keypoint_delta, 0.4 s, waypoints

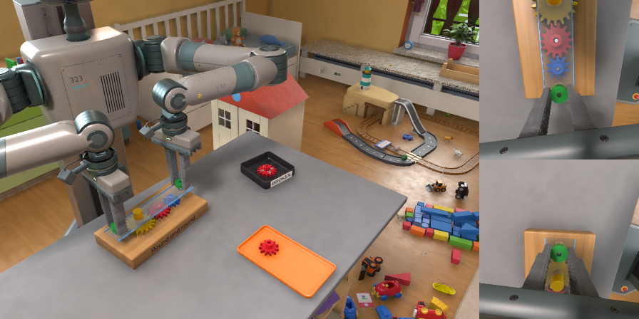R -300 649 696, 0 100 0, -74 0 68, 29. L -169 650 867, 0 100 0, -85 0 53, 29. Base. Camera 738, 0 55 83, 100 1 0

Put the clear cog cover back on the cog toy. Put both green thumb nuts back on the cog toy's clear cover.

R500501500511500491489500509 L500500500487500506512501493 B500500500
